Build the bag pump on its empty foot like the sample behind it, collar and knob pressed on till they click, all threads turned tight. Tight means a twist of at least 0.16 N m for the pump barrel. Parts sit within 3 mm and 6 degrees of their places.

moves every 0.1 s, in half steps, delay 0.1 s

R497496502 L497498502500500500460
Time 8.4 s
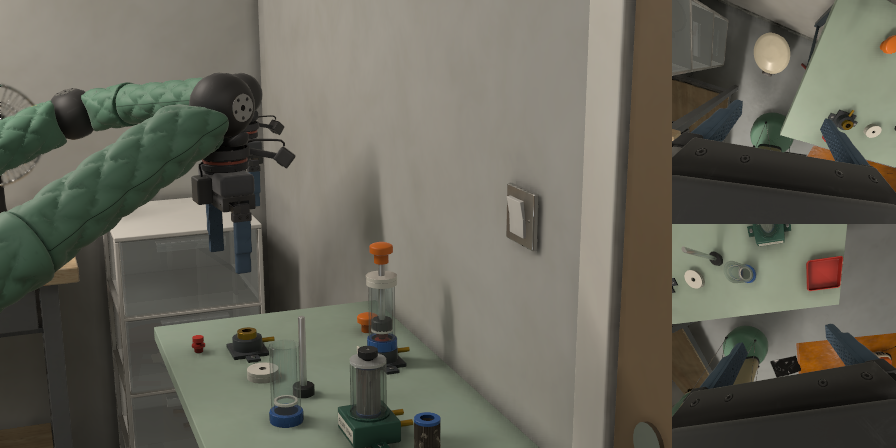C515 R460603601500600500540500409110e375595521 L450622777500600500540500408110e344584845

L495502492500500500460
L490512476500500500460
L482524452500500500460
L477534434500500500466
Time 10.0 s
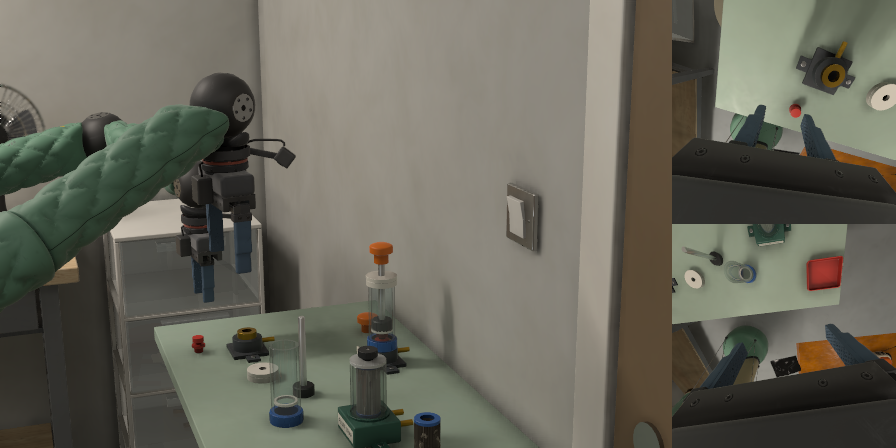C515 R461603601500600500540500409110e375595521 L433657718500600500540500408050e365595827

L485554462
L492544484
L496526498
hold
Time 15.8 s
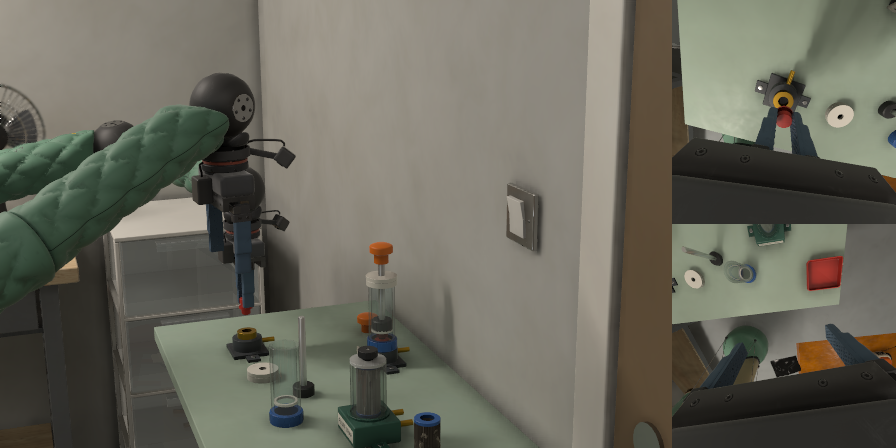C515 R460603601500600500540500409110e375595521 L455657711500600500540500408020e376598811

hold
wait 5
L496516500
L497534502e510522489
L497538502e510524489
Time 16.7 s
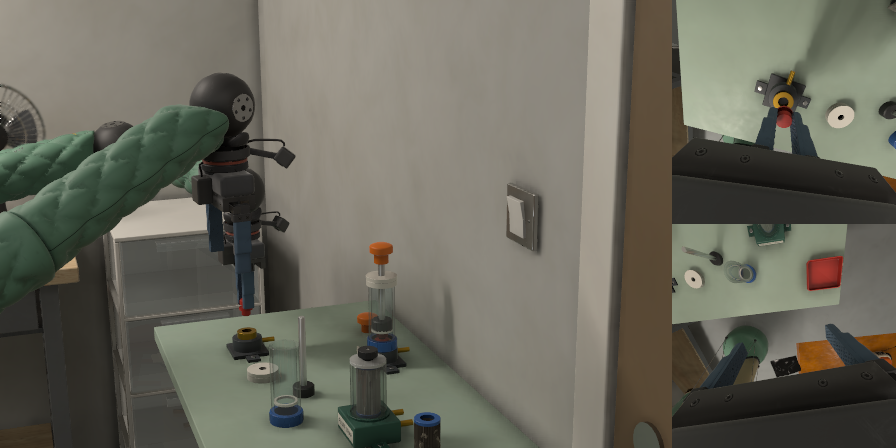C515 R460603601500600500540500409110e375595521 L454658711500600500540500408020e376598811

L498530501e510518486
L496526500e508522490
L496522500
L497514502
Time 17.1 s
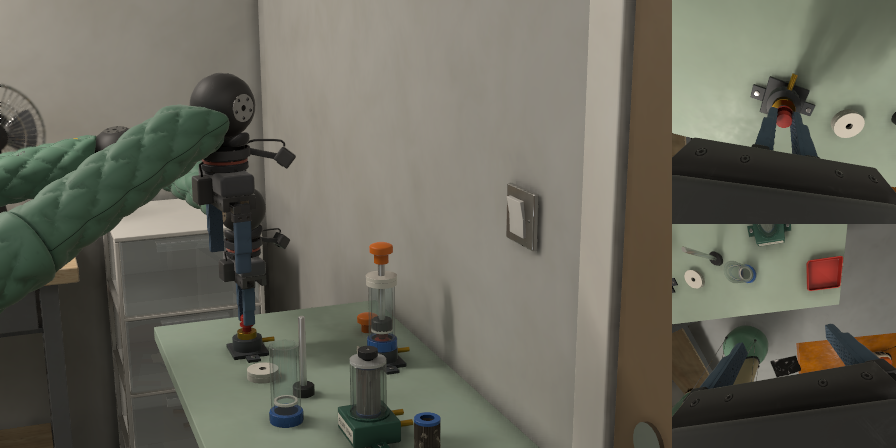C515 R460603601500600500540500409110e375595521 L455666711500600500540500408020e376601811

hold
hold
hold
L497498499500500500518
hold
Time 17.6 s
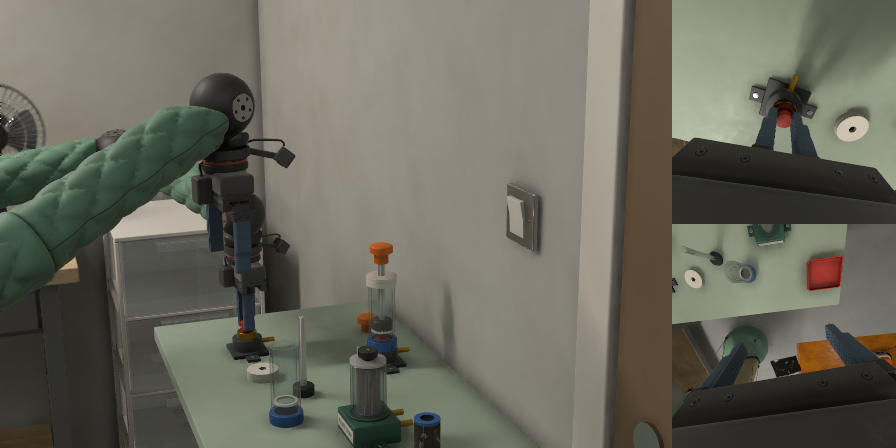C515 R460603601500600500540500409110e375595521 L454668711500600500540500408020e376603811

hold
hold
R500502507500500500468 L497486502
R506512520e516494511 L497468502
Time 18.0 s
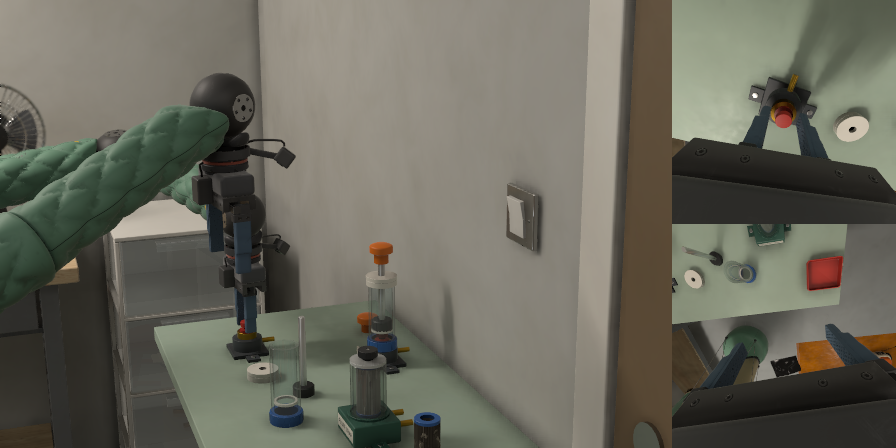C515 R461603601500600500540500408110e375595521 L454668711500600500540500408038e376603811

R511526536e528496518 L493452507
R518540550e533492522 L486444519
R524550561 L471442537
R528556567 L455442557
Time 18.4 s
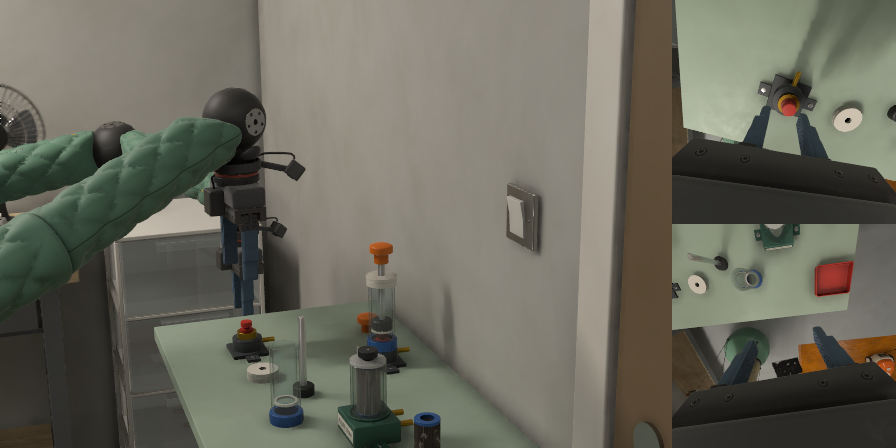C515 R464610609499600500540500409078e379594523 L453659713500600500540500408038e375598813

R529560572 L444448573
R529564572 L440452581
R529566569 L436456583
R528568563e545472545 L437462580e445486563
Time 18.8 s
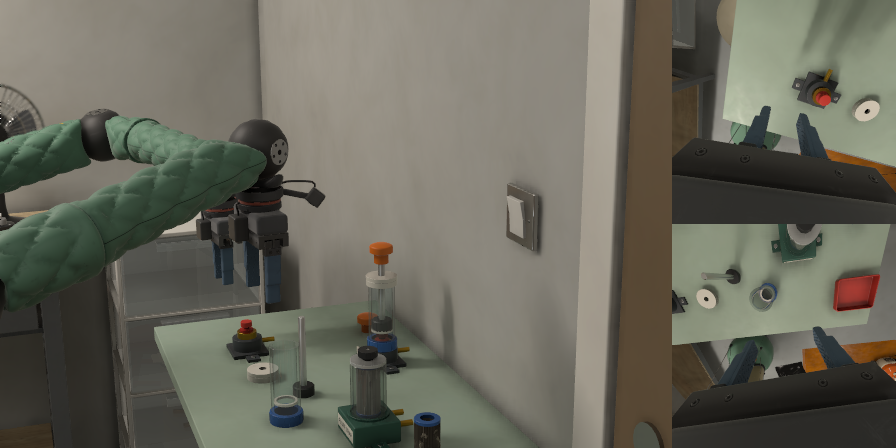C515 R471624624499600499540500408078e386589530 L441648728501600500540499408038e365593826

R522570554e544488541 L437464580
R518568543e541512531 L436464583
R510558527e533532519 L440468578
R503544512e524534511 L444470573
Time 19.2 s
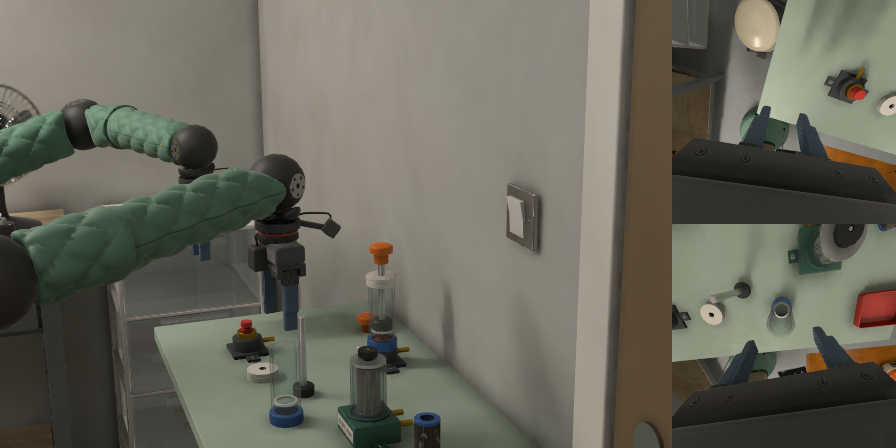C515 R476639634499600500540500408078e394588536 L429642745501600500540499408038e350589842

R498526504 L452474559
R496508500 L464480544
L478488528
L490494514
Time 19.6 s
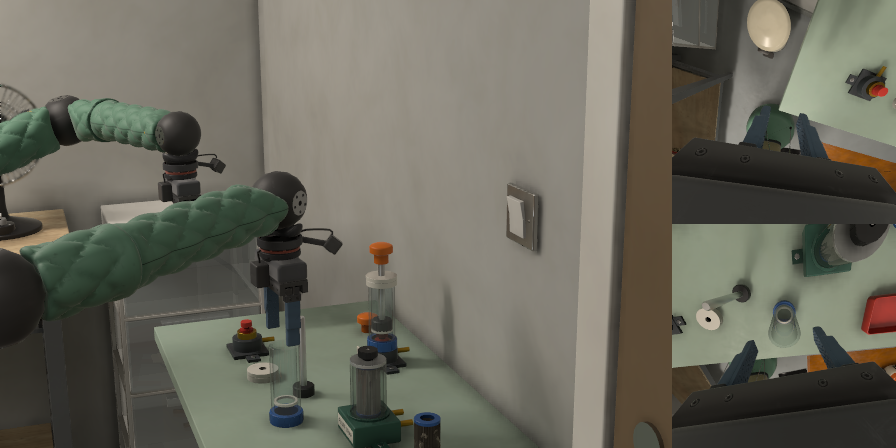C515 R476644635500600500540500408078e396593536 L420637756501600500540499408038e338589852

hold
hold
hold
hold
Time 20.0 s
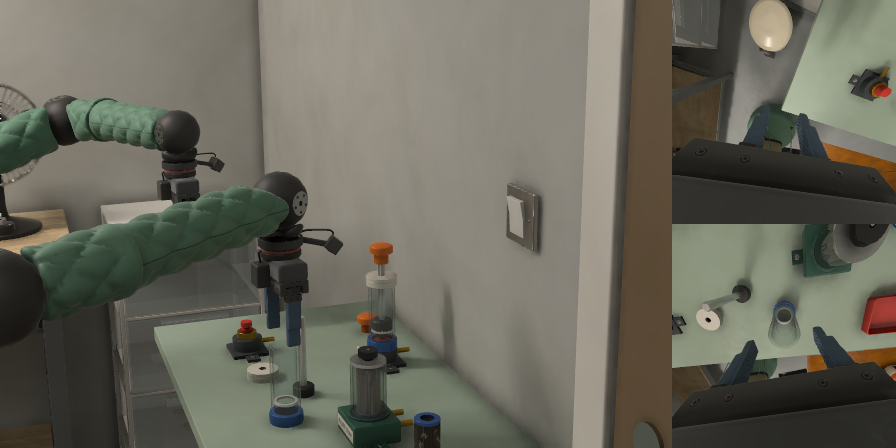C515 R476644635500600500540500408078e396593537 L420637757500600500540500408038e337589853

hold
R494494502
R494492502 L497498499
hold
hold
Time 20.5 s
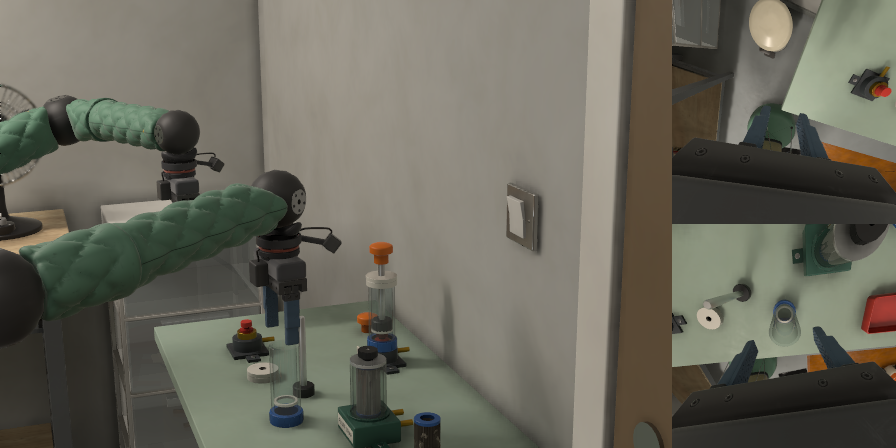C515 R476643635500600500540500408078e396592536 L420637757500600500540500408038e337589853

hold
R498512501
R500530500
R502548499
R500552500
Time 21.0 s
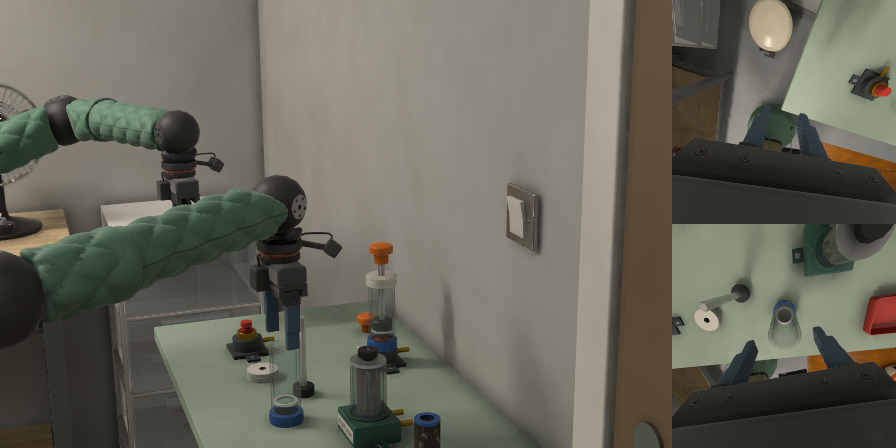C515 R476647635500600500540500408078e396594536 L420637757500600500540500408038e337589853

R497546499
R496532500e511502510 L496496500
R496516500e508494509
Re508492509
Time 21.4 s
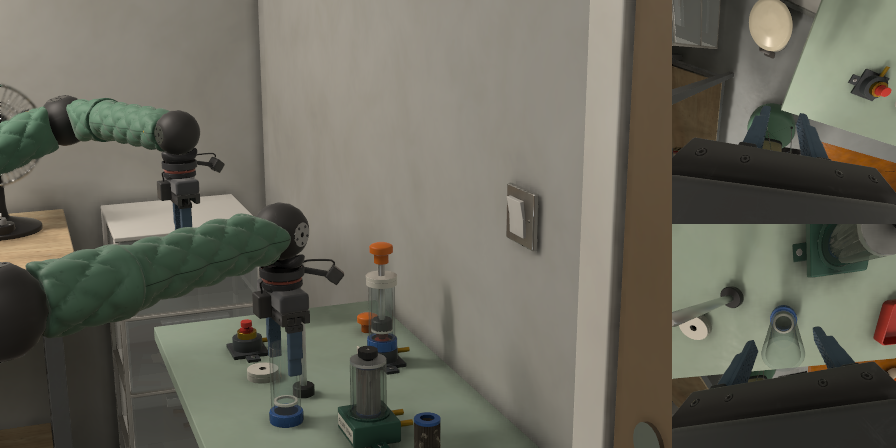C515 R476657634500600500540500408078e396596536 L420637757500600500540500408038e337589853

hold
R497496502500500500460
R497496502500500500460
R498496501500500500460
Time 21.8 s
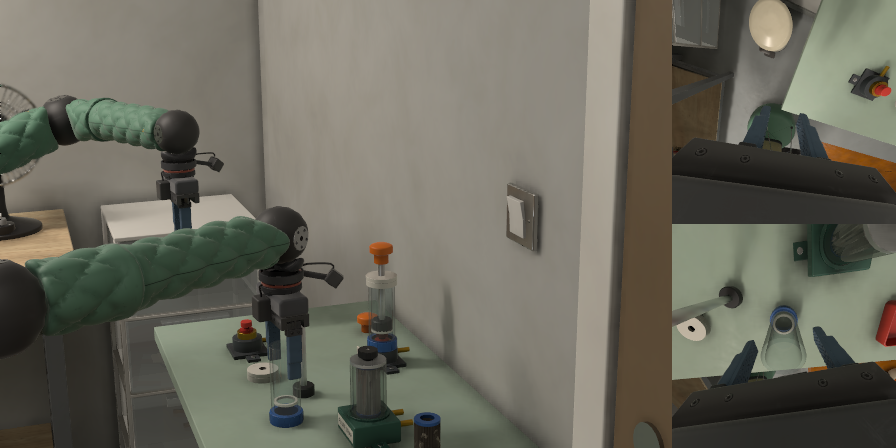C515 R476658634500600500540500408072e396596536 L420637757500600500540500408038e337589853

R498496501499500498460
R498496501499500498490
R496496500500500500490
R496496500500500500490
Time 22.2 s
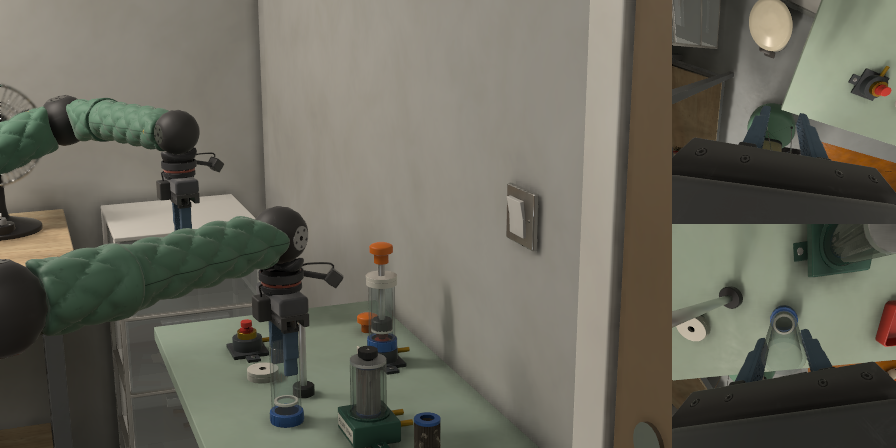C515 R476658635500600500540500408047e396595536 L420637757500600500540500408038e337589853

hold
R498496501
hold
hold
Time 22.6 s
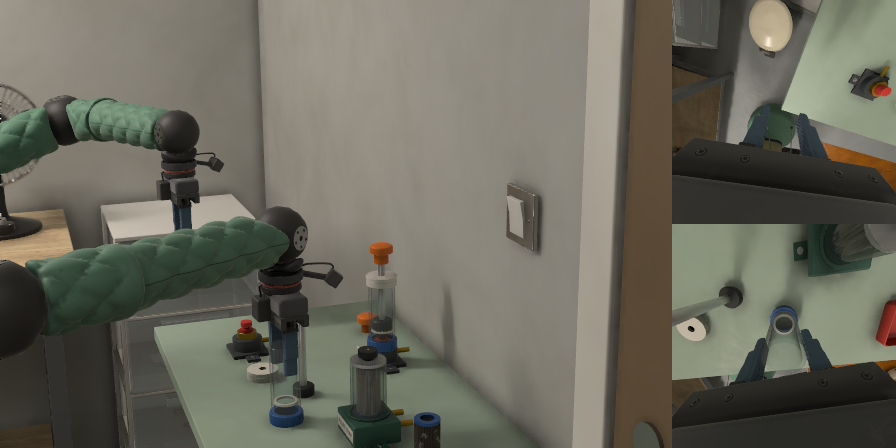C515 R476658635500600500540500408047e396596536 L420637757500600500540500408038e337589853

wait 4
R498498501
hold
hold
R498480501
R495464503500498500500
R484450520500492500500
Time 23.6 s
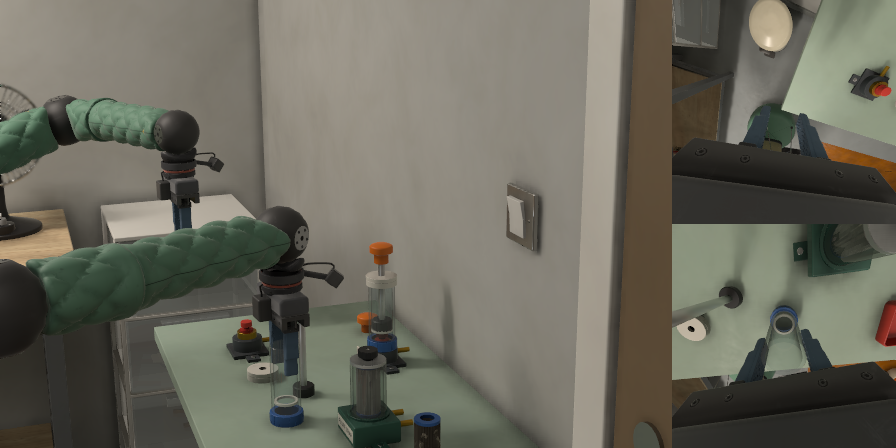C515 R476657635500600500540500408047e396595536 L420637757500600500540500408038e337589853

R470448538500484500500
R454450562500478500500
R447454581500474500500e530462540
R447460592500472500500e538454552
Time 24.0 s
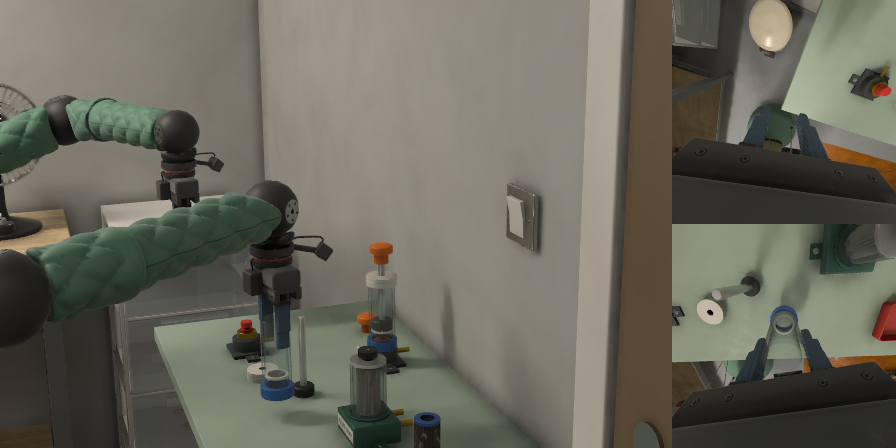C515 R471647642500600500549500413047e398592539 L420637757500600500540500408038e337589853

R451464599500472500500e542454559
R455468602500472500500e546458566
R457470605500472500500e550458575
R465472605500472500500e550462579
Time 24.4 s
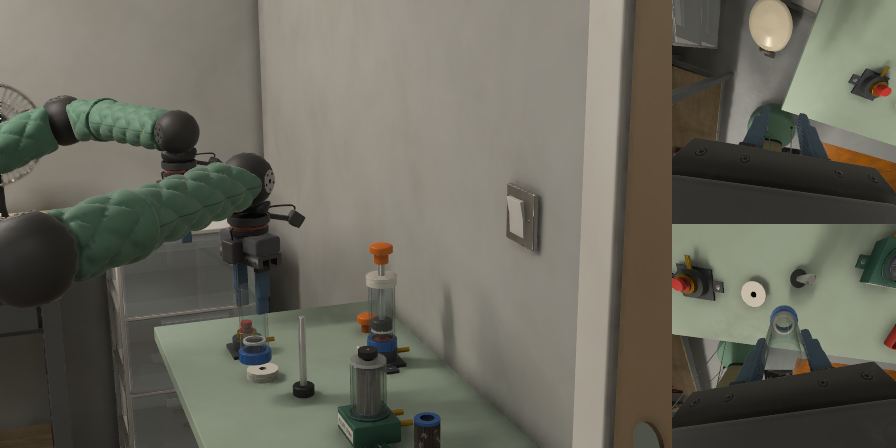C515 R461640662500600500566500425047e405583549 L420637757500600500540500408038e337589852

R468476607500472500500e551462588
R475478610502472499500e550462594
R481482612503472501500e550468598
R486486613500472500500e551476603
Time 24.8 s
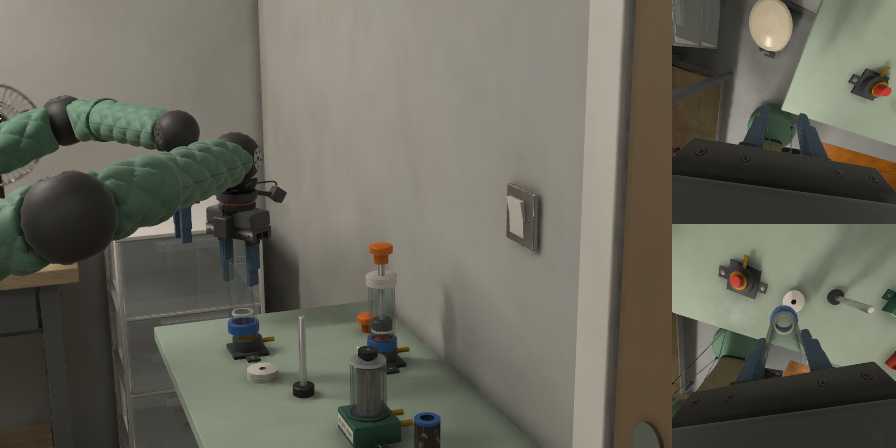C515 R455636684500600499580499440047e414574565 L420637757500600500540500408038e337589852

R492492607500472500500e547482605
R496504588500476500500e539492589
R501514566502482499500e531502568
R501526535502490499500
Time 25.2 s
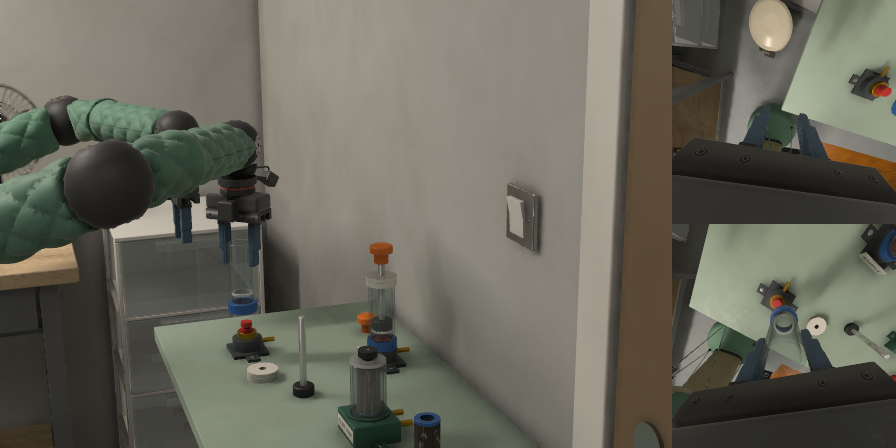C515 R454635704500600499589500455047e422569584 L420637757500600500540500408038e337588852

R500528512502496499500
R498516501
R497504499
hold
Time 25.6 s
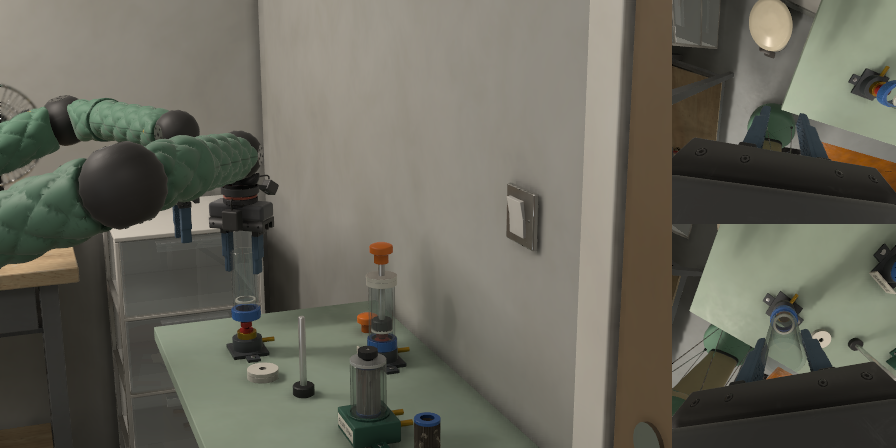C515 R454641711500600500592500461047e425571588 L420637757500600500540500408038e337588852

hold
R497508502
R497520502
R497526499
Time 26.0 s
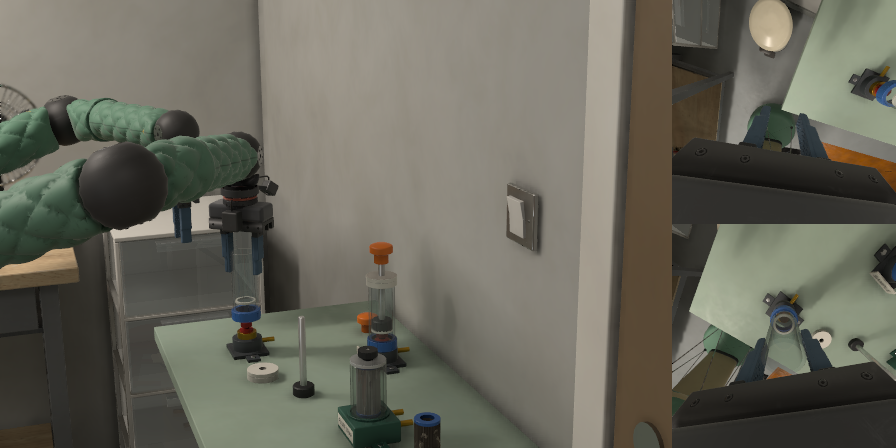C515 R454642711500600500592500461047e425571588 L420637757500600500540500408038e337588852

R497522499
R496518500
R497514502500508500500e508504516
R497506502500546500500e505494518
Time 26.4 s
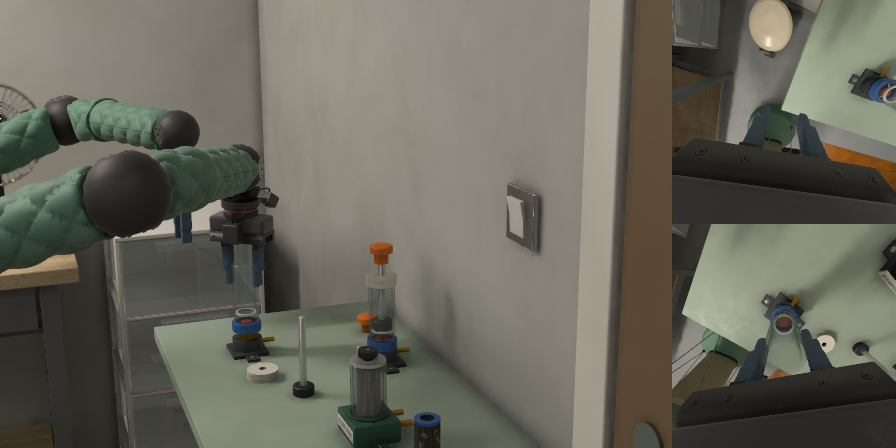C515 R454647711500600500592500461047e426574588 L420637757500600500540500408038e337588852

R497500502500586500500
R497500502500608500500e501484521
R497500502500614500500
R497500502500616500500e498476523
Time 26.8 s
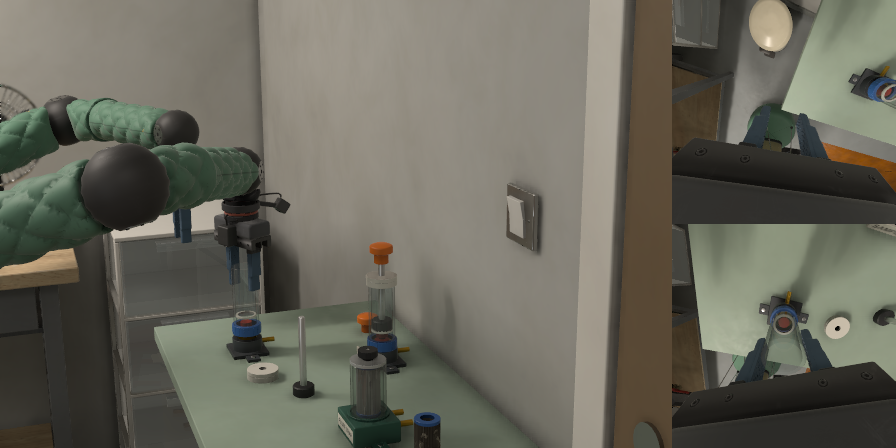C515 R454648711500600500561500421047e425571589 L420637757500600500540500408038e337588852

R497500502500616500500
R497500502500614500500e498476523
R498500501500616500500
R498500501500616500500e497472525
